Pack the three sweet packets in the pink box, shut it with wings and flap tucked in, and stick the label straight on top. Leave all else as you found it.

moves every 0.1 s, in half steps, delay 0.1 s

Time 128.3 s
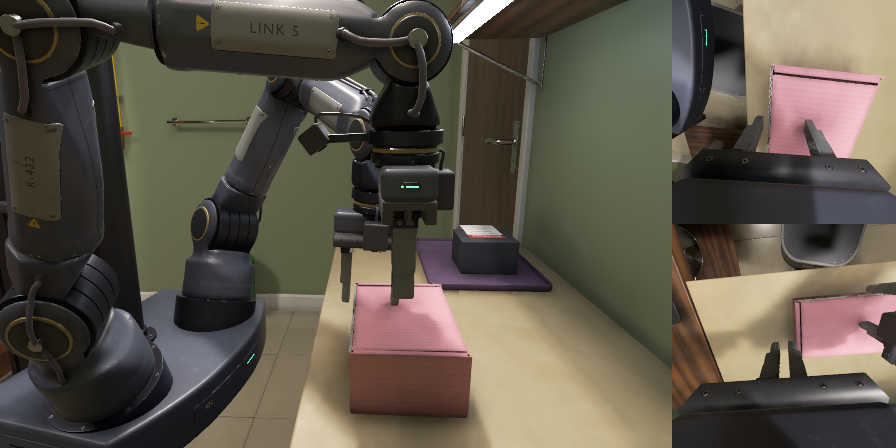C514 R512540359500600500506500600011e434474357 L508561401494600500600506494058e478478468

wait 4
R499500502
hold
hold
R500498500
hold
L498502501
L498492501
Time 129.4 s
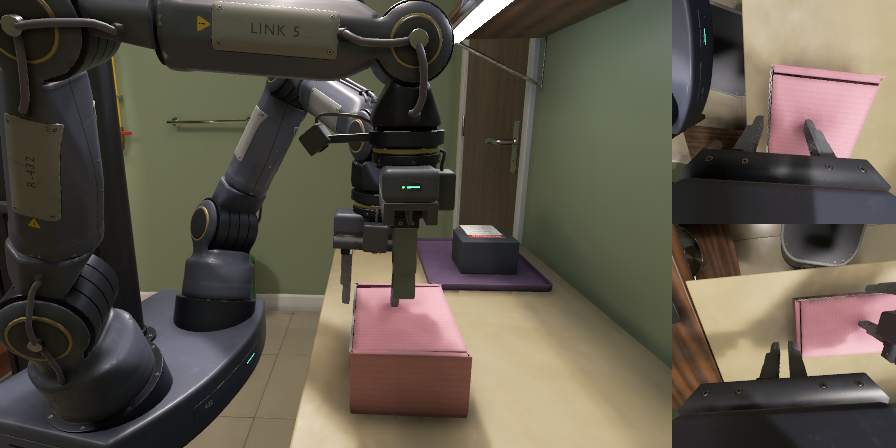C514 R513540358500600500506500600011e434474357 L508561401495600500600505494058e478478468

L502476507497498503470
L509456519492494506500
L521450543487484509500
L537464575478472512500
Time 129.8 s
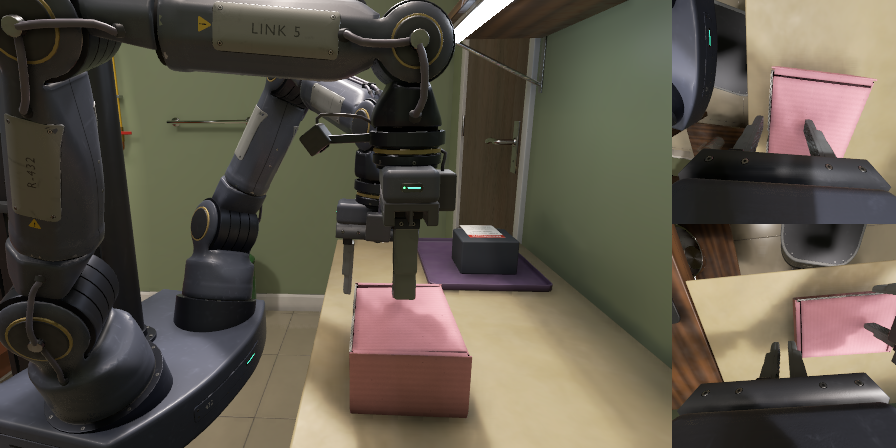C514 R513540358500600500506500600011e434474357 L509555404492600497600508497058e476477474

L549480597470462516500
L553486605468458518500
L555486605468458518500
L553488605467458520500
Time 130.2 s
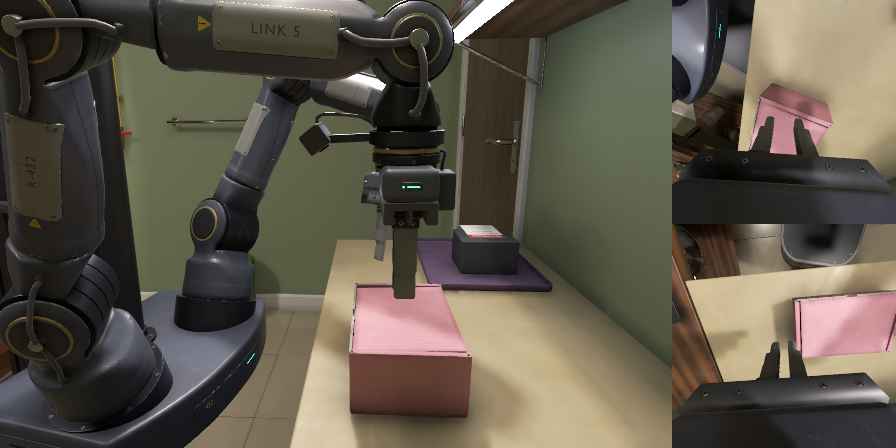C514 R513540359500600500506500600011e434474357 L520550424484595472595522522028e471476493

L552490602467458520500
L555490607465454519500
L553490605465454519500
L553490607465454519500
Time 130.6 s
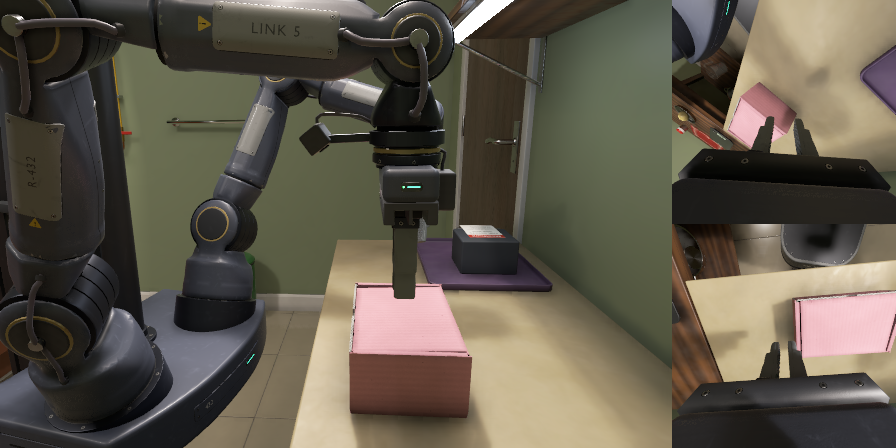C514 R513540359500600500506500600011e434474357 L532548447485581444579544543028e469477502

L553490607465454519500
L553492607465456519500
L555492612465456519500
L555490612465456519500
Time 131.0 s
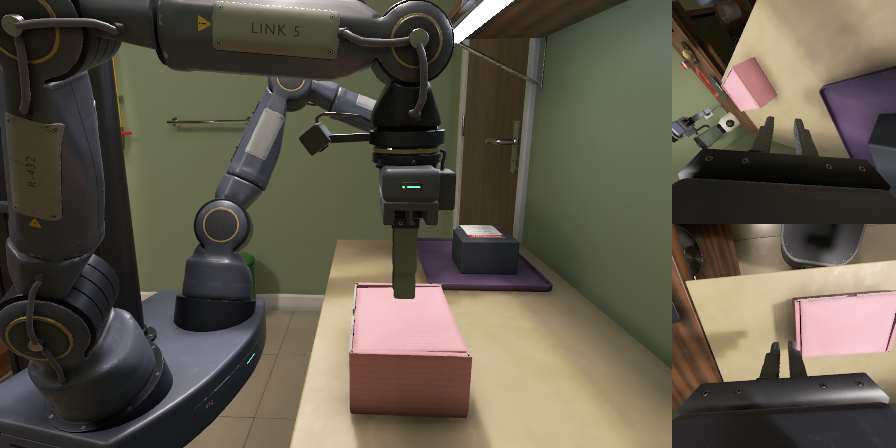C514 R513540359500600500506500600011e434474357 L544546470498562422555566551028e473482509

L556490610468456518500
L557492612468458518500
L557490612468458518500
L557492612468460518500
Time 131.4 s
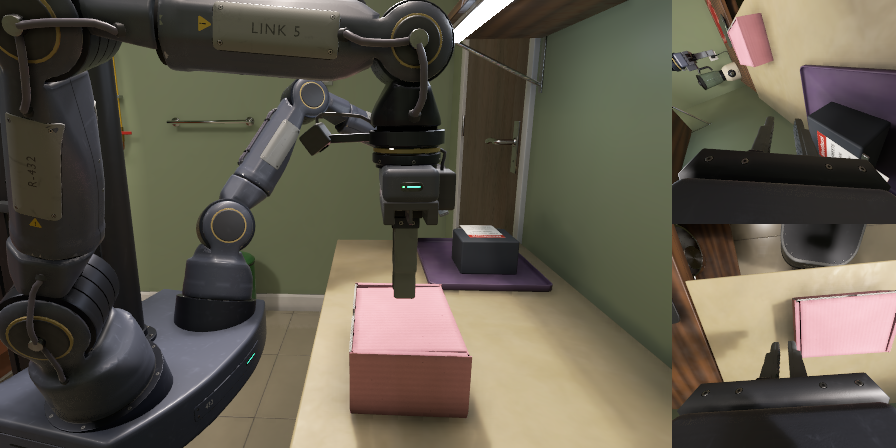C514 R513540359500600500506500600011e434474357 L556545495517543411529584546028e481491518

L557492614470460516500
L553492605473464515500
L544492587476470512500
L530494561483478508500
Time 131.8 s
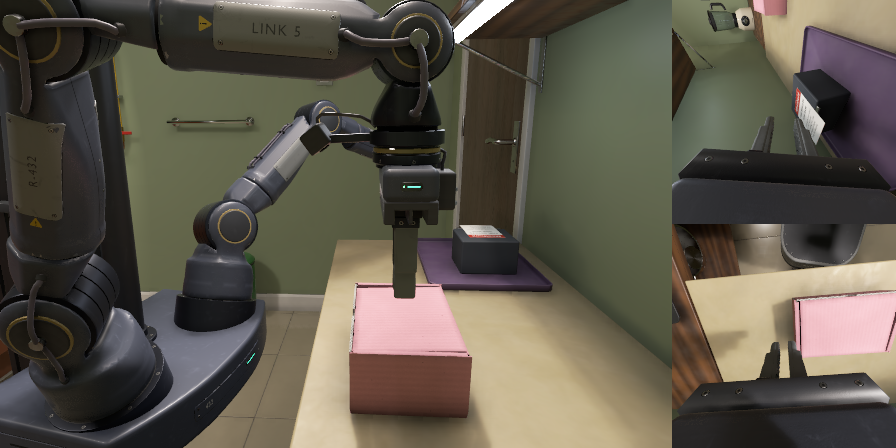C514 R513540359500600500506500600011e434474357 L568543518538527411507595532028e486504527

L516496532491486504500
L505496510
hold
hold
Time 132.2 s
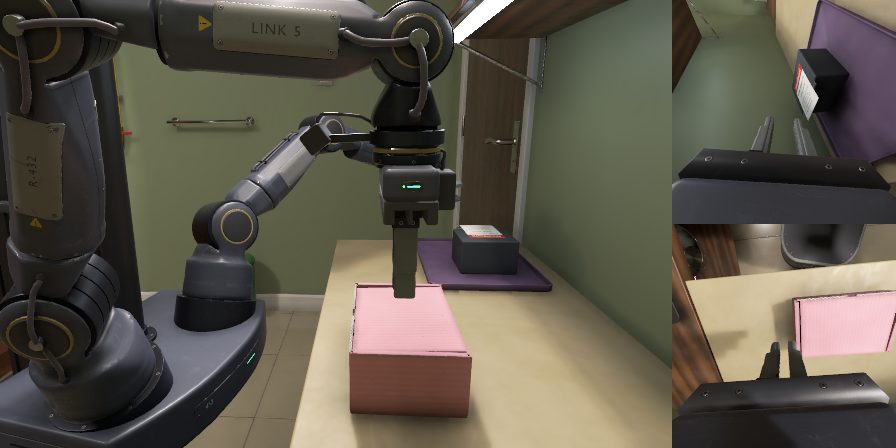C514 R513540359500600500506500600011e434474357 L571543525545522413502597526028e487506529

L499498498
hold
L499502498
L499512496
L500526494499500502500
L501544490
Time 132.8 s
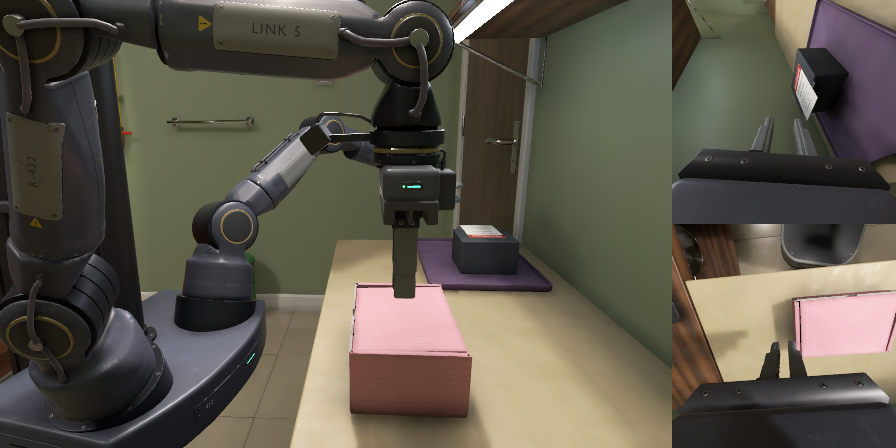C514 R513540359500600500506500600011e434474357 L572545525544523413502597526028e487507529

L504554485
L507552477
L510542472
L511522468
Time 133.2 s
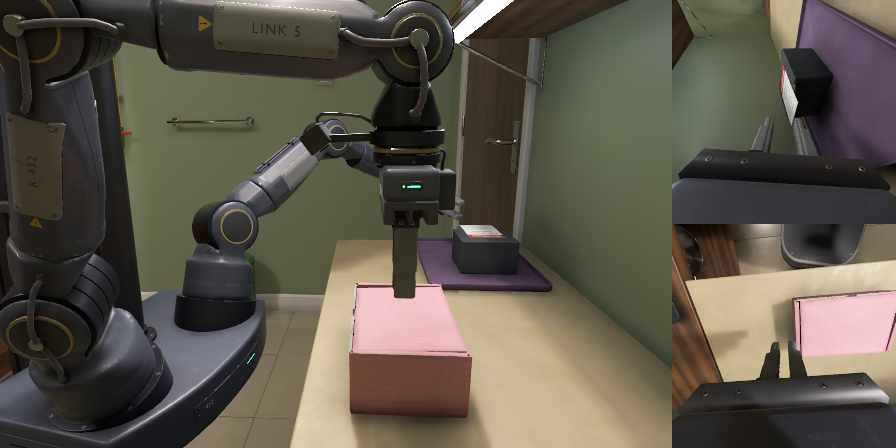C514 R513540359500600500506500600011e434474357 L573556521544523413501597526028e490511529

L514512467
L514506467
L513506470
L509504477
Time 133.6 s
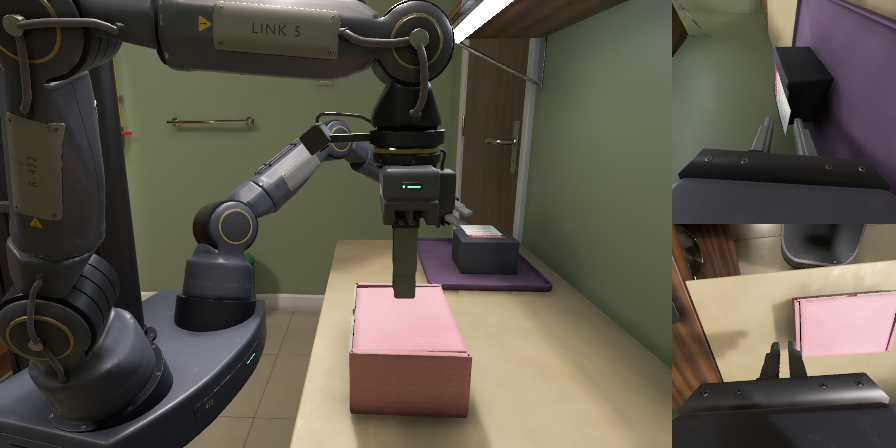C514 R513540359500600500506500600011e434474357 L577559514544523413501597526028e492510527

L506500487
L502498494
hold
hold
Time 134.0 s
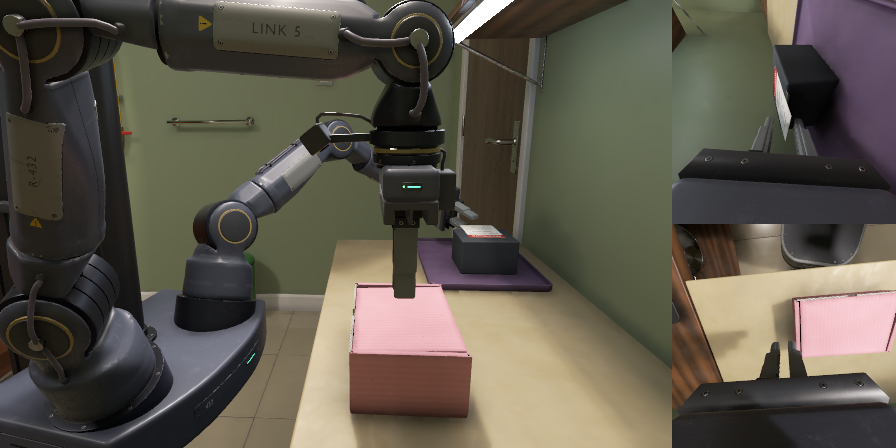C514 R513540359500600500506500600011e434474357 L578560512544523413501597526028e492510527

L496498499500500500472
hold
L498496499
hold
L498498499
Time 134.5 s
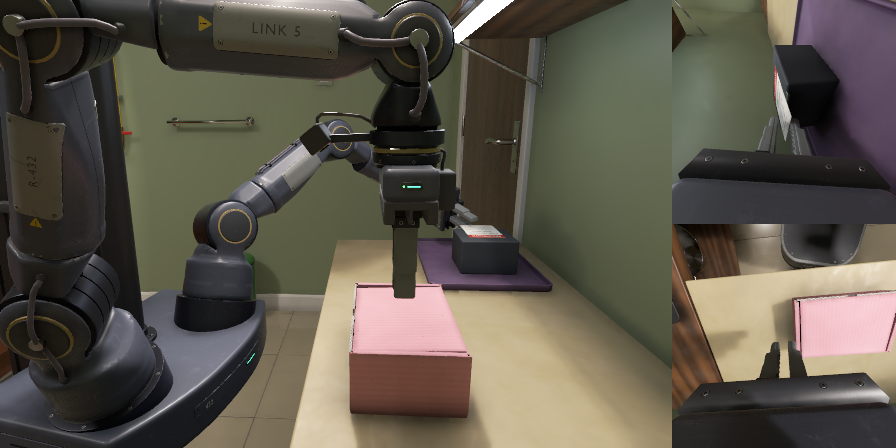C514 R513540359500600500506500600011e434474357 L578560512544523413501597526003e492510527

hold
L498504499502500501500
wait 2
L498500499
L498494499
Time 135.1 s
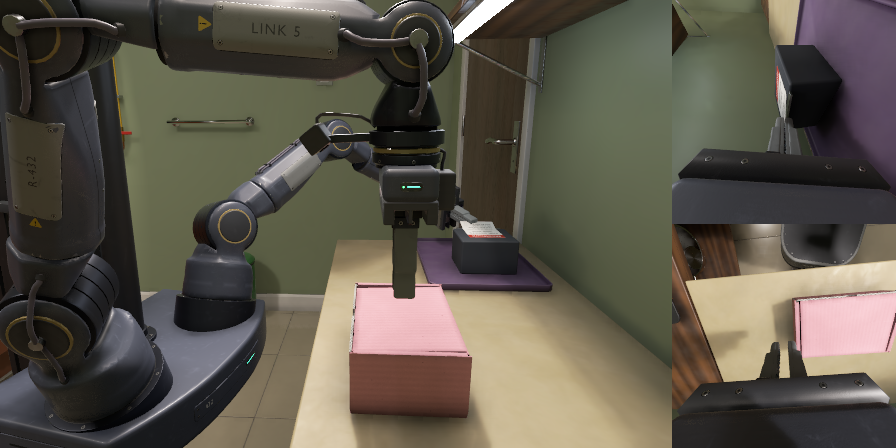C514 R513540359500600500506500600011e434474357 L578559511544522413501597525000e492510527

L498484499
L498470499
L498456501
L496446499
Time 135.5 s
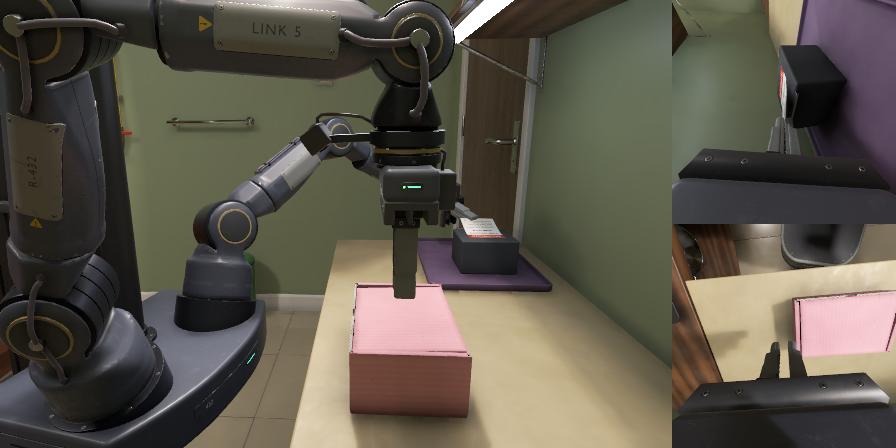C514 R513540359500600500506500600011e434474357 L578555512544523413501597526000e491508526

L488436482
L480434461
L464450429
L449476402
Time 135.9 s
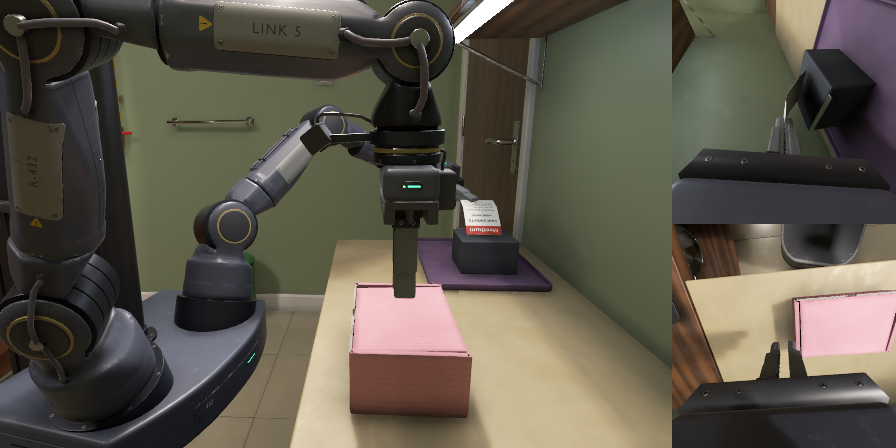C514 R513540359500600500506500600011e434474357 L575543506544523413501597526000e484497522

L441486387
L440488389
L440490389
L440492389
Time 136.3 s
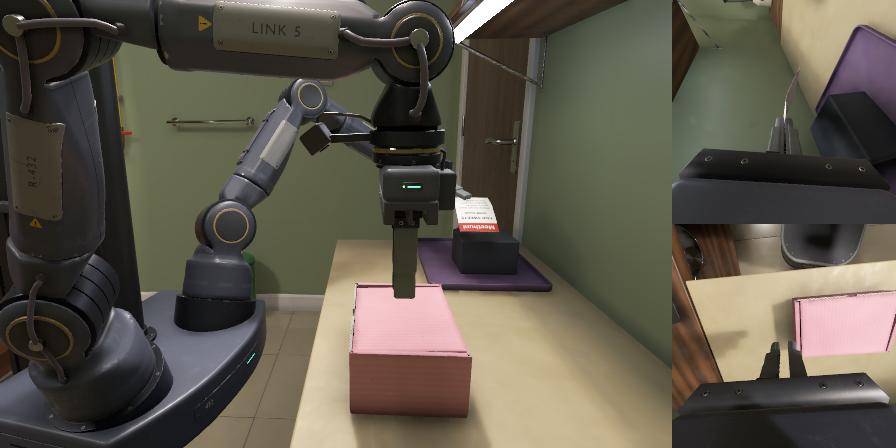C514 R513540359500600500506500600011e434474357 L562540480545523413501597526000e472484514

L441492387
L442492392501500498500
L440492389
L440494389
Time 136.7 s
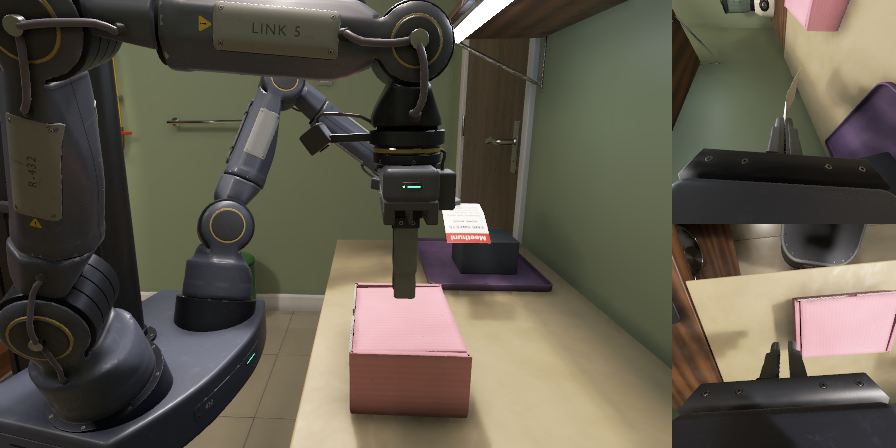C514 R513540359500600500506500600011e434474357 L551539459545522414502597526000e461477509

L442496392500502500500
R499500502 L438498389
R501500513 L436502390
R502500530 L435508394
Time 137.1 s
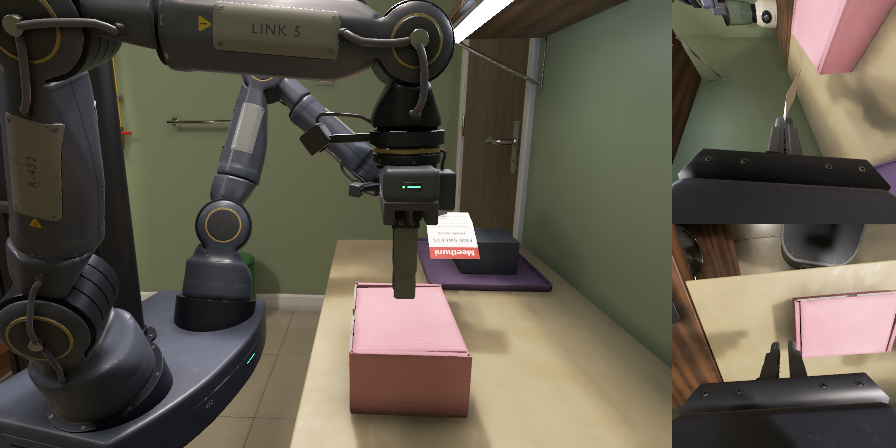C514 R513540359500600500506500600011e435474357 L539538435545522413502597526000e456474506

R507504556 L434512396499500498500
R513508579 L434514398
R514508587501502498500 L439516408
R513506585501502496500 L445514418
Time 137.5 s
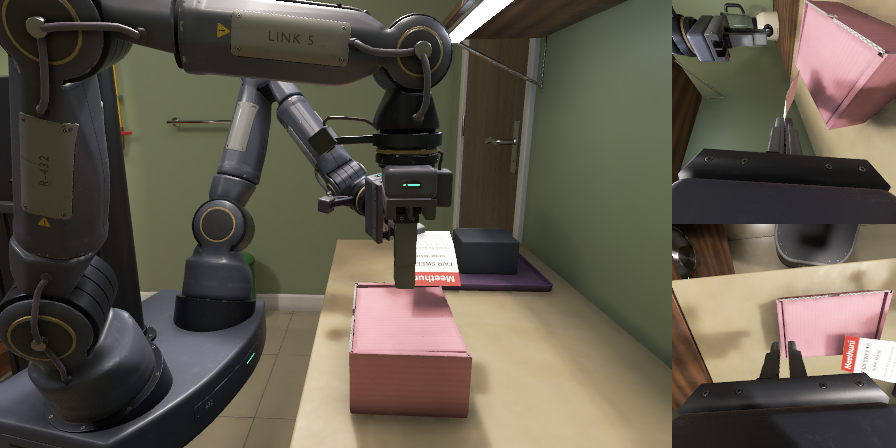C514 R515541372500600500506500600011e438474362 L525541412545522413503597526000e460474503

R510504565 L456512442501500498500
R505504541 L473508463
R501500519 L488502484
hold
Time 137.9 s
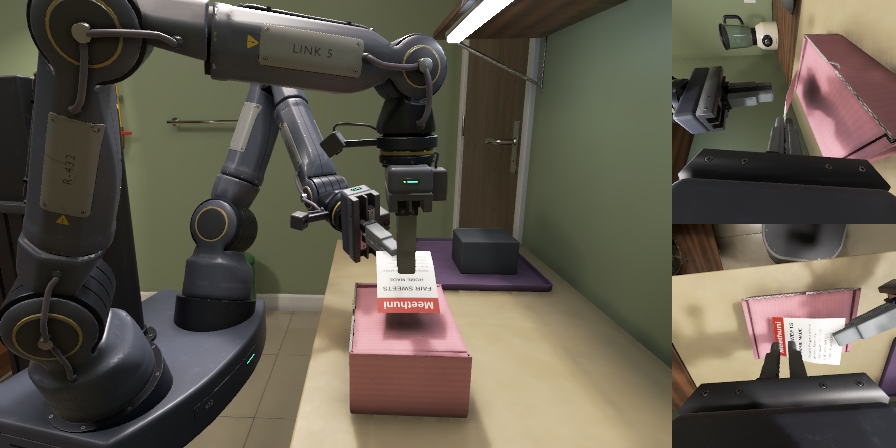C514 R517543384502600500507500600011e441475365 L517544401545522413504596526000e465475499

hold
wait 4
R498500499
hold
R498498499498500499500
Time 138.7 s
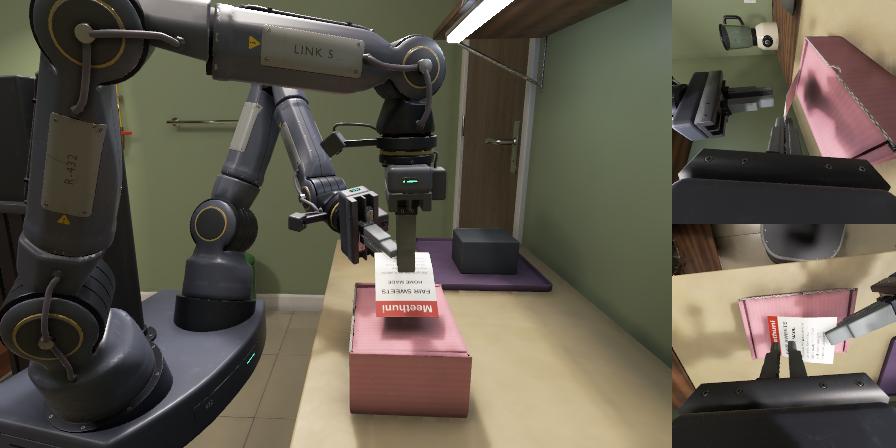C514 R517543385502600500507500600011e441475365 L517544401545522413504597526000e465475500

R498498499
hold
L498502499
L498510499
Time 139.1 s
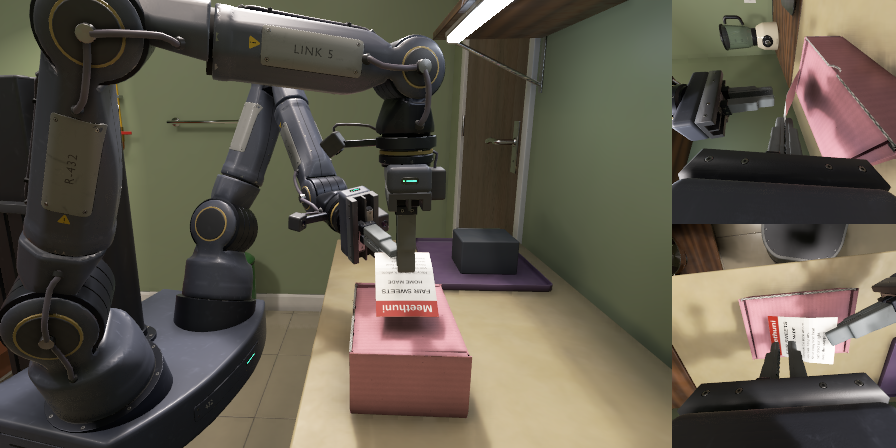C514 R517542384502600500507500600011e441475365 L517544401545521413504597526000e465475499

R498504499 L498520499
R498510499 L499530502
R498522499 L498536506500502500500
R498536499 L500534508
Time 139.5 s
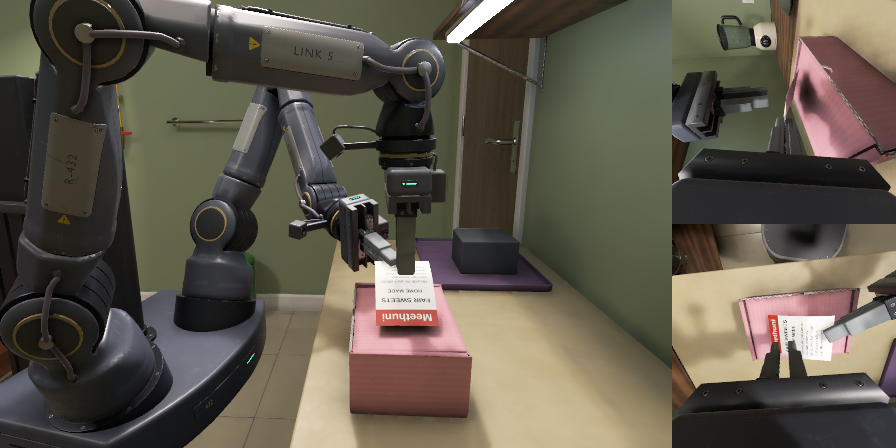C514 R517545384502600500507500600011e441475365 L517550401544522413504597526000e471477497

R499546498 L500528508
R499550498 L500524508
R501546498 L498520506
R501538498501500498500 L499512504
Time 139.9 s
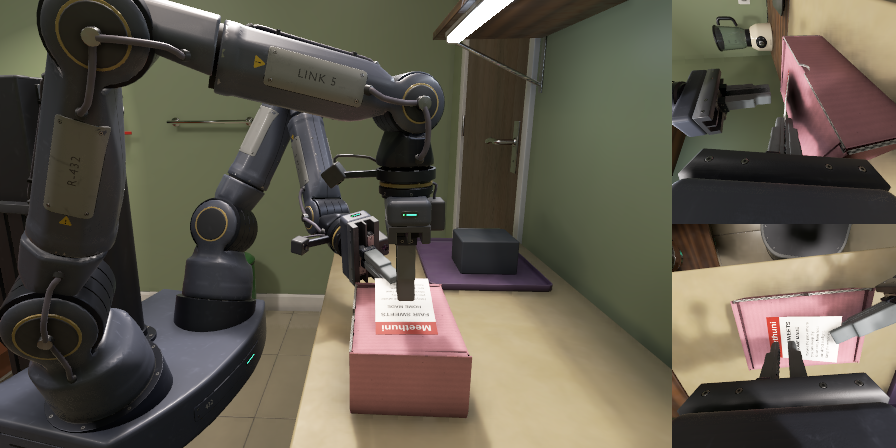C514 R518555384502600500507500600011e443476365 L517556403544521413504597526000e476479496

R498534499 L499508504
R498526499 L498502501
R500518500
R500510500 L498498499
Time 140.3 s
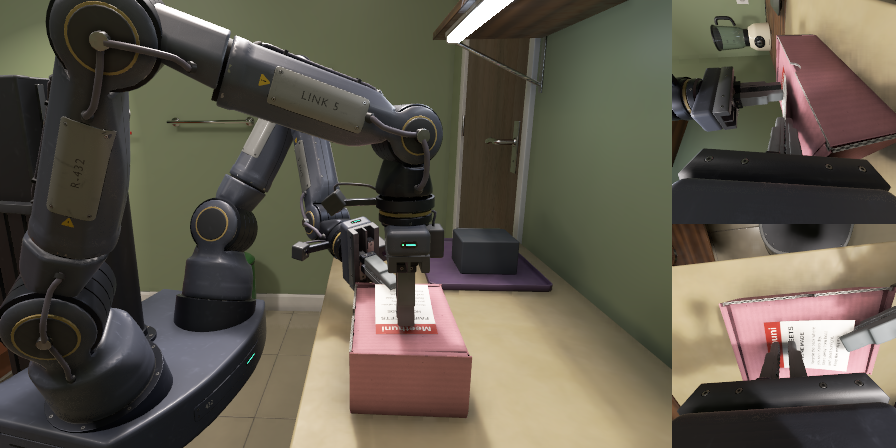C514 R518561384503600500507500600011e445476364 L517557403544521413504597526000e477479496

R500508500
hold
hold
L498498499500500500510
L498498499500500500509
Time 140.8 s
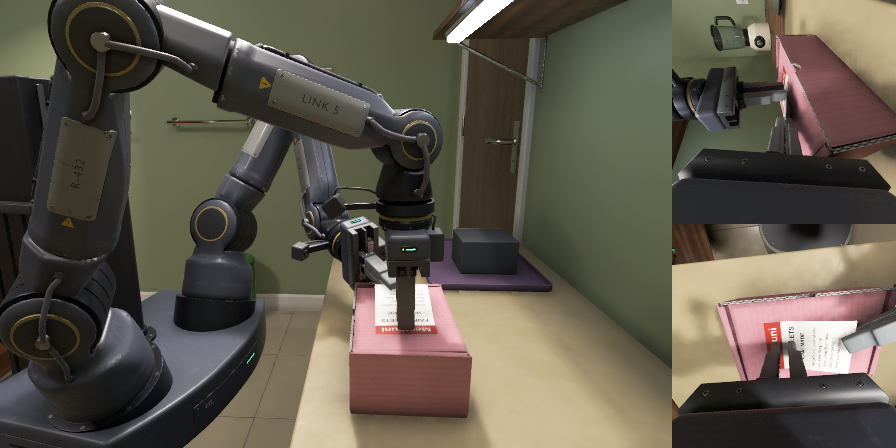C514 R518561384503600500507500600011e445476364 L517557403544521413504596526000e477479496

hold
hold
hold
hold
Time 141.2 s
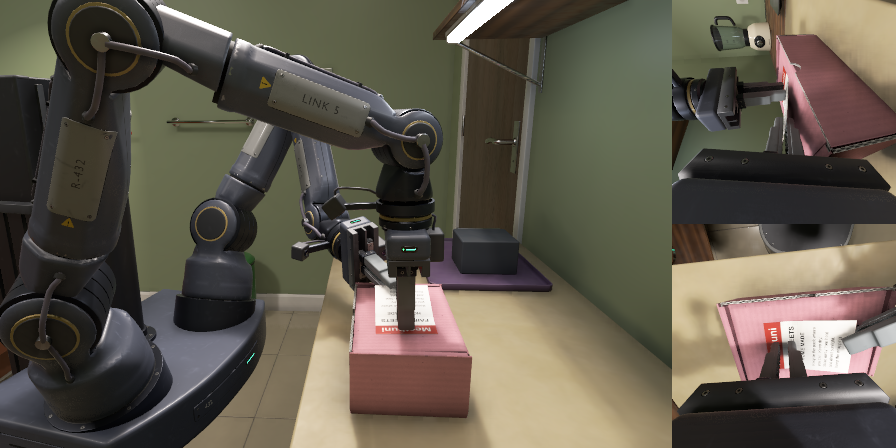C514 R518561384503600500507500600011e445476364 L517557403544521413504596526008e477479496

L497498503
L493496510
L488494519
L482490532
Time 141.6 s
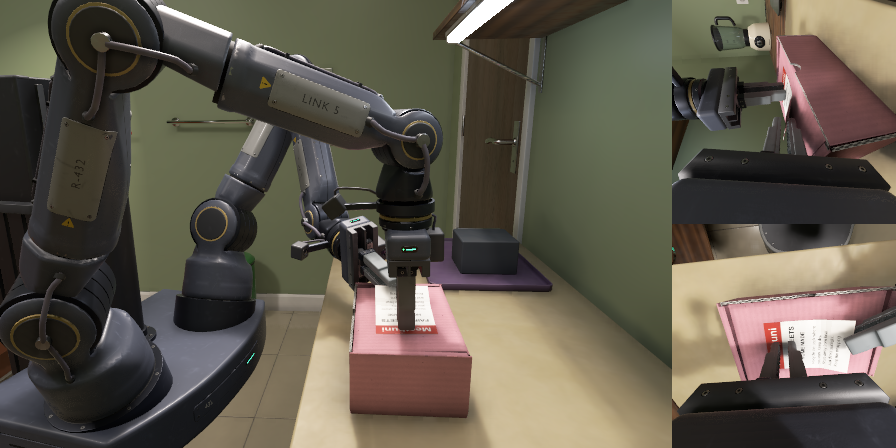C514 R518561384503600500507500600011e445476365 L516556404544521413504596526008e475479497

L477482545500500500537
L472472554
R498502501 L469458558
R497494503 L468444561
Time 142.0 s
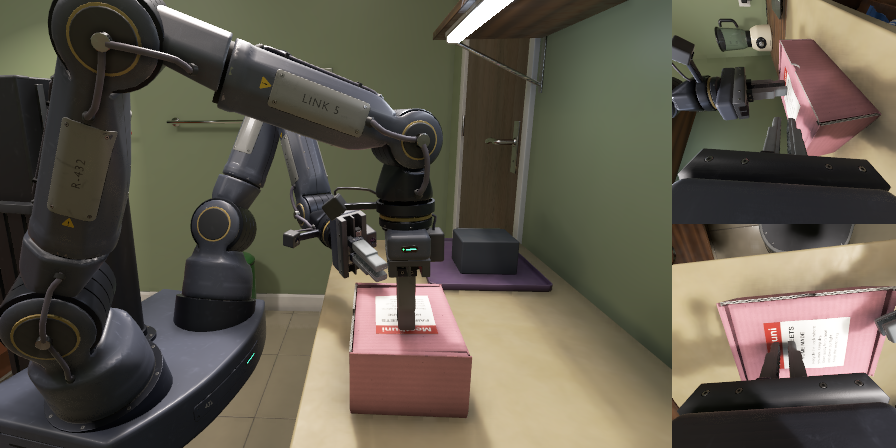C514 R518561384503600500507500600011e445476365 L511552415544522413504596526008e458474504

R499490518 L471444552
R500490544 L479460536
R503500547 L488478519
R502512530 L495490509
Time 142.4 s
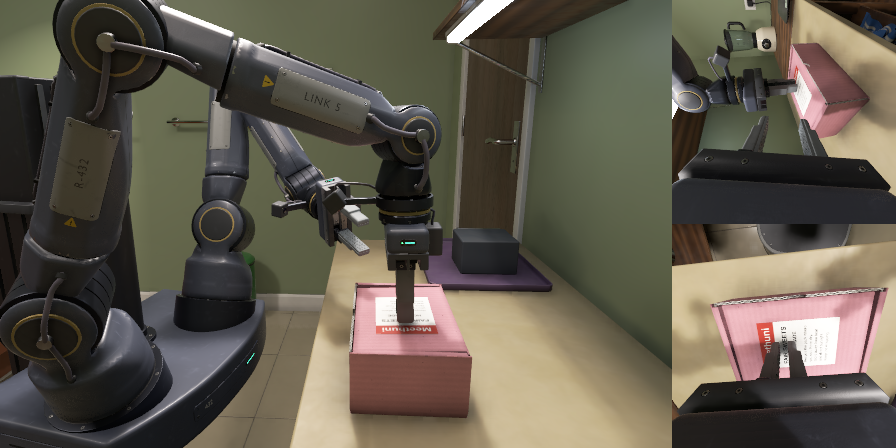C514 R518560390503600500507500600011e446477367 L506542424544522413504596526045e436472506

R499514510
hold
R497502503
R496494505
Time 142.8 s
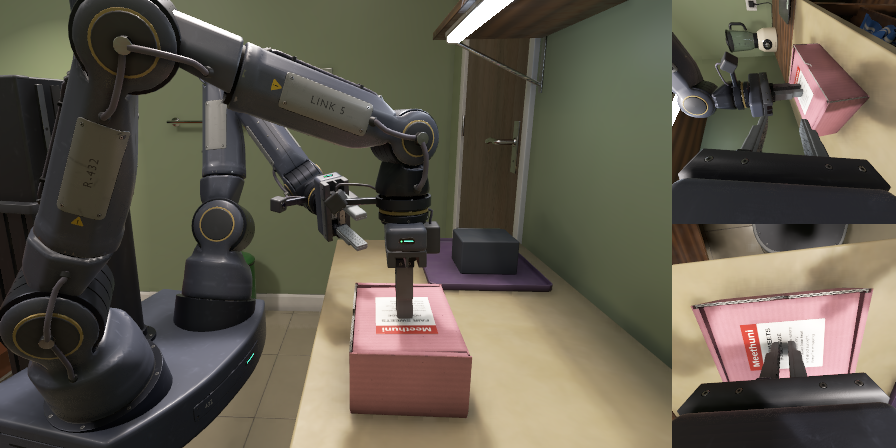C514 R518561392503600499507500600011e447477368 L506541425544522413504596526045e435472506

R498490520
R500490542
R501500546
R501512527
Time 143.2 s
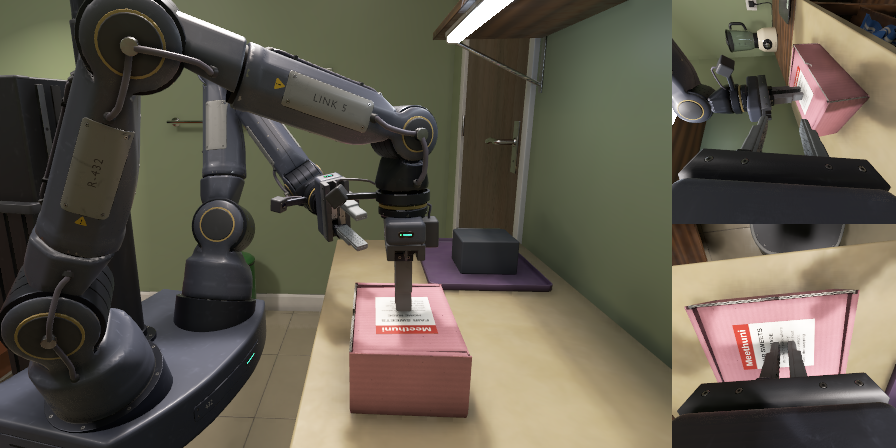C514 R519560398503600500507500600011e448477371 L506541425544521413504596526045e435472506

R499514510
hold
hold
hold
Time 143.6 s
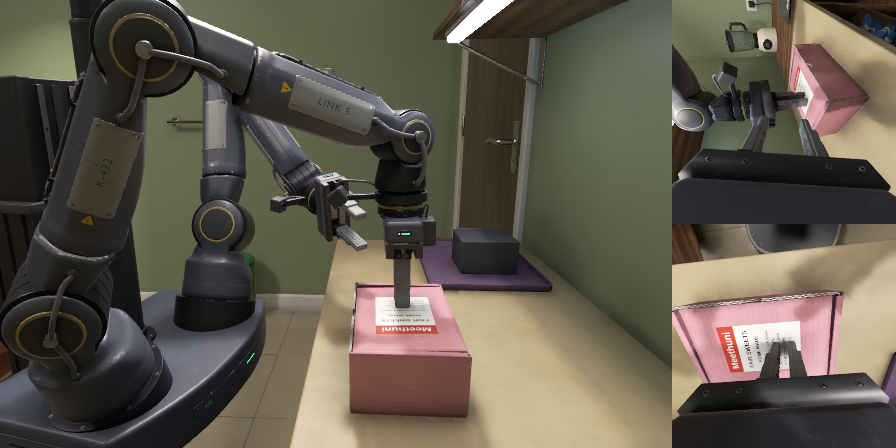C514 R519561400503600499507500600011e449477372 L506541425544521413504596526045e435472506

R498496501
R498482499502500501540
R498452491500500500540
R496424478500500500540
R495412465500500500540
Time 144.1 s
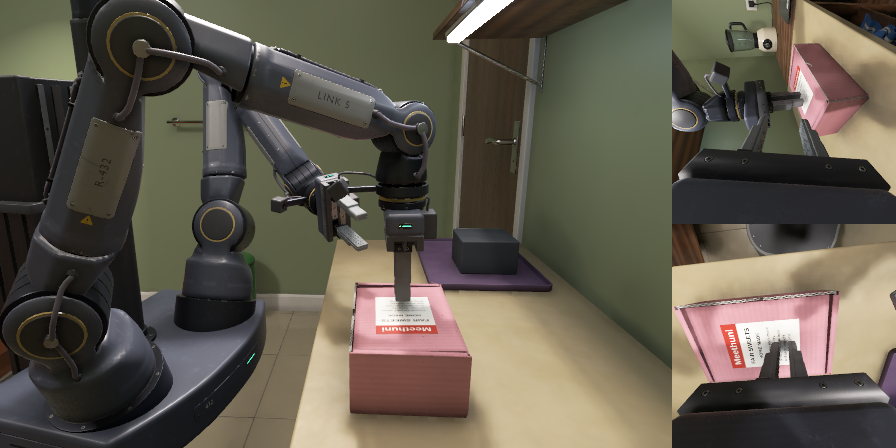C514 R519554399503600500507500600026e446476370 L506541425544521413504596526045e435472506

R494414455
R496432462
R496458476
R497482489
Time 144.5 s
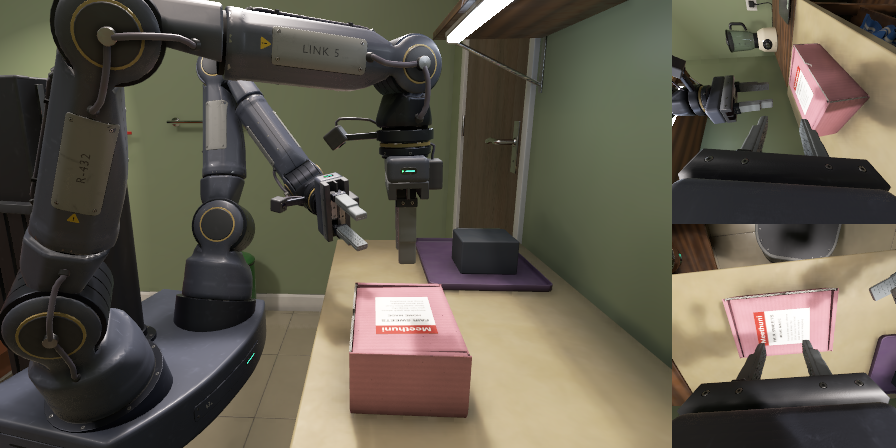C514 R518539391503600500507500600059e442475367 L506541425544521413504596526045e435472506

hold
hold
hold
hold
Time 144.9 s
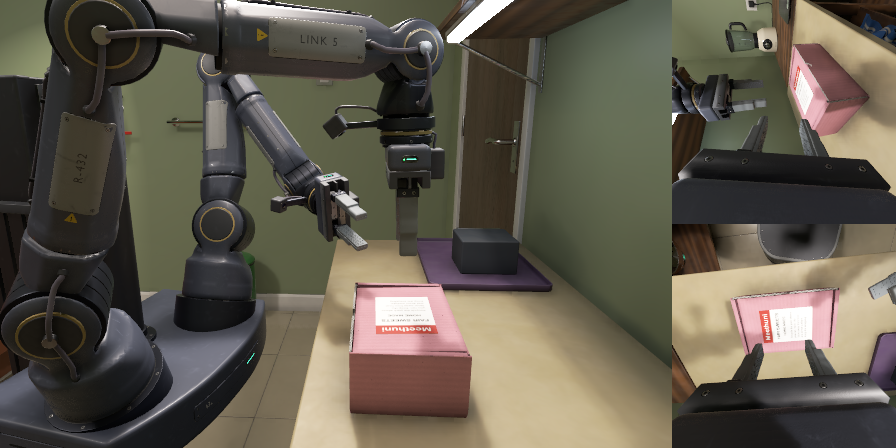C514 R518537390503600500507500600059e442475367 L506541425544521413504596526045e435472506

R498498499
hold
hold
hold
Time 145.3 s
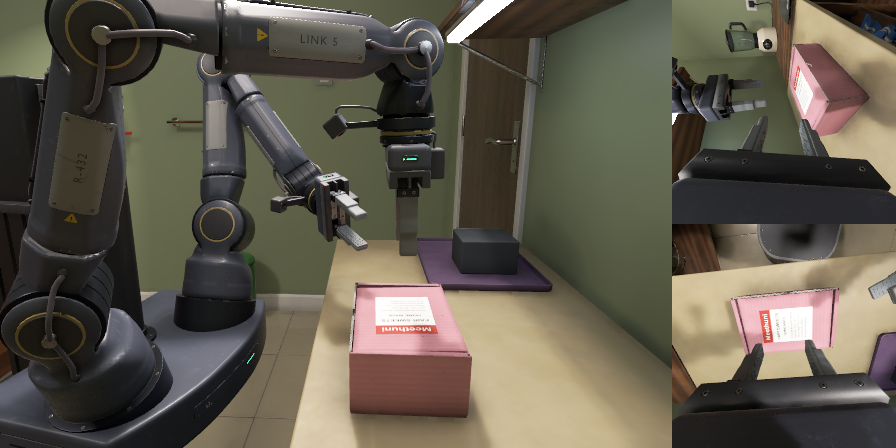C514 R518537390503600500507500600059e442475367 L506541425544521413504596526045e435472506

hold
hold
hold
hold
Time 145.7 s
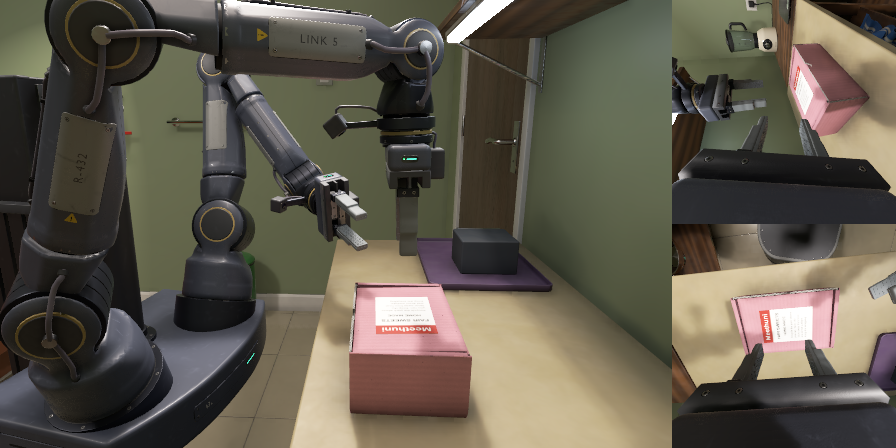C514 R518537390503600500507500600059e442475367 L506541425544521413504596526045e435472506

done
